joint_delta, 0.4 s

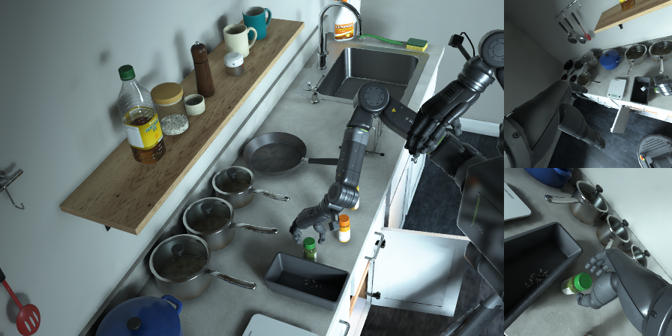R joints -47 136 27 116 61 -55 107, 474 -318 110, 0 0 -100, 87 -50 0, 55, tips 15 12 124, 21 81 125, 4 81 125, -12 80 122, -27 82 111. L joints 163 -3 -94 34 -64 115 -137, 302 -4 686, 0 0 -100, -100 0 0, 96, tips 15 12 123, 21 -106 124, 4 -106 125, -13 -107 122, -28 -104 102. Torso joints 368. Camera 909 758 1439, -19 -73 -65, -94 33 -10

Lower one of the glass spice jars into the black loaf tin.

R468501499498463505532490t500508499i500495500m500496500r500499500l499503498 L500501500501500500500500
